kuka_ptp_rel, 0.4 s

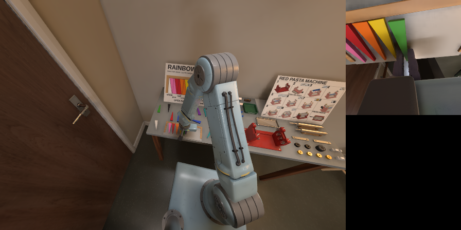R joints -29 42 4 128 -19 12 38, 394 211 26, -1 0 -100, 11 -99 0, 9. Torso joints 525. Camera 12 200 724, 58 13 -80, 22 -98 0

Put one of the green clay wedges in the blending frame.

PTP_REL {A1 -0.32, A2 0.61, A3 -0.57, A4 -0.25, A5 0.09, A6 -0.93, A7 0.29}
GRIP(23.9)
